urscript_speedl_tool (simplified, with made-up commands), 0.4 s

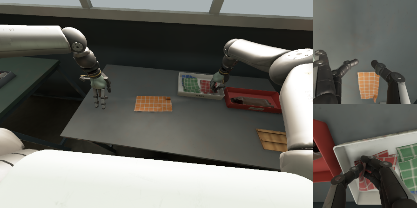R 428 573 518, 8 100 -1, -97 8 24, 1, tips 0 -12 145, 23 -1 145, 0 6 148, -23 1 145. L -294 488 401, 0 100 1, 13 -1 99, 30, tips 0 25 145, 23 -95 136, 0 -23 147, -23 -102 129. Base. Head 5 56. Camera 1443, 0 83 55, 100 0 0

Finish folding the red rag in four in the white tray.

right: speedl(in_tool([-0.008, -0.036, 0.003, 0.31, -0.03, -0.23]), a=5)
right: rq_move(255)
right: set_thumb([0.000, 0.000, 0.000])
right: set_index([0.000, 0.000, 0.000])
right: set_middle([0.000, 0.000, 0.000])
right: set_ring([0.000, 0.000, 0.000])
left: speedl(in_tool([0.000, 0.000, 0.000, 0.00, 0.00, 0.00]), a=5)
left: rq_move(194)
left: set_thumb([0.000, 0.000, 0.000])
left: set_index([0.000, 0.000, 0.000])
left: set_middle([0.000, 0.000, 0.000])
left: set_ring([0.000, 0.000, 0.000])
set_base([0.000, 0.000, 0.000])
set_head([0.00, 0.00])
